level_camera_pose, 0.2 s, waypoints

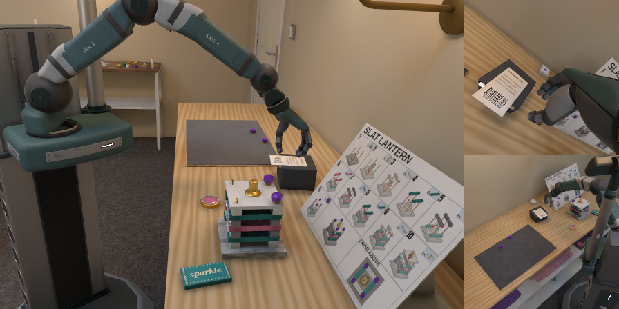R 191 403 1003, -8 100 4, 100 8 -1, 40, tips 15 19 125, 21 74 126, 4 75 125. Base. Camera 545, 2 39 92, 100 -5 0
R548601501492600504600508499040t500500500i500500500m500500500 B500500500

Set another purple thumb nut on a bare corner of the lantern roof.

R550604518492600503599508509040 B500500501
